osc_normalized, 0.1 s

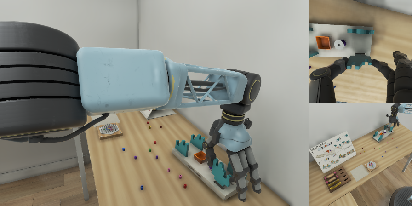R 758 -412 93, 0 0 -100, -10 -99 0, 63, tips 0 -45 176, 30 99 175, 0 42 178, -30 96 176. Base. Camera 283 -665 529, 56 73 -40, 80 -61 2

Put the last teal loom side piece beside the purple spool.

[0.001, 0.003, -0.024, 0.000, 0.000, 0.000, 0.36, 0.000, 0.000, 0.000, 0.000, 0.000, 0.000, 0.000, 0.000, 0.000, 0.000, 0.000, 0.000, 0.000, 0.000, 0.000]
